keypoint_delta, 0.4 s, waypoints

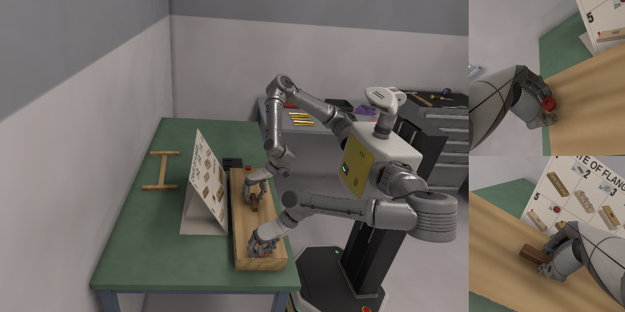R 136 784 971, 0 99 -14, -100 -1 -5, 16, tips 16 33 134, 24 65 135, 7 66 135, -11 66 130. L 152 782 699, 1 100 1, 96 -1 29, 39, tips 14 -23 134, 25 -78 135, 6 -78 136, -11 -44 70. Base. Camera 866, 4 51 86, 100 -7 0

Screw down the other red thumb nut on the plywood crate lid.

R500506500487499500517500502t494535485i497479491m499489496r501495498 L499499501468500539529499458t500500500i500500500m500500500r500500501 B500500500
